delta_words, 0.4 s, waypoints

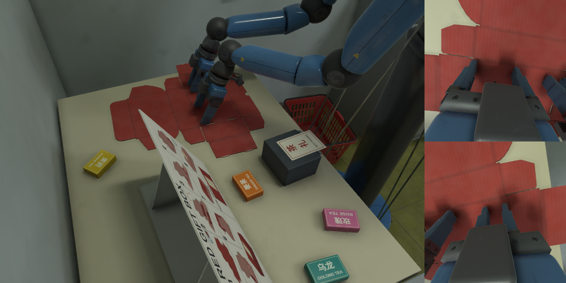R -68 718 977, -39 92 -11, -27 0 96, 30. L -33 718 834, -39 91 -11, -27 0 96, 80. Base. Camera 1537, 0 72 70, 100 0 0

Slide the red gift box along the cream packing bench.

R right 44 down 8 away 22 tipaway 1 cw 6 tipright 3 L right 28 down 8 away 17 tipaway 1 cw 6 tipright 3 close 1 B501500501
